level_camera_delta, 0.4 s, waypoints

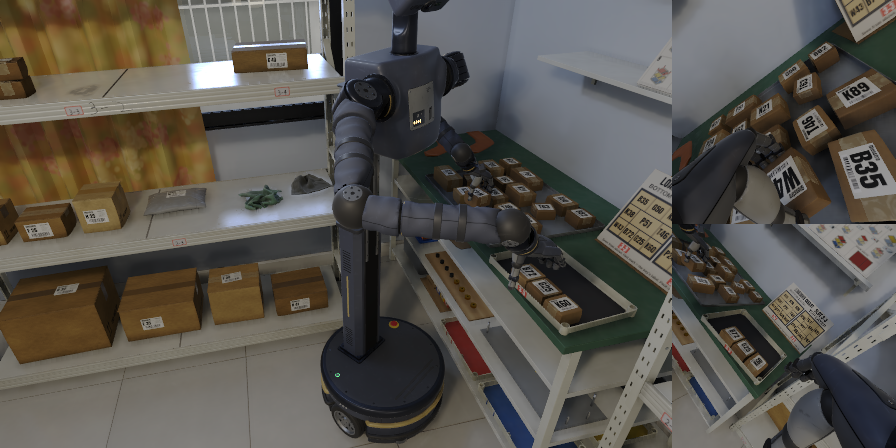R 419 644 815, 11 99 8, 82 -14 55, 96, tips 15 -12 123, 21 106 124, 4 106 125, -13 107 122, -28 104 102. L 541 844 1569, 0 100 0, -92 0 -39, 69, tips 16 1 125, 21 -84 126, 4 -83 125, -13 -82 121, -28 -85 109. Base. Camera 940, -2 52 85, 100 4 0

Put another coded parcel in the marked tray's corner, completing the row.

R500500500t500500500i500500500r500500500l500500500 L503470421500503500485t500487501i500507500m500504499r500503500l500500500
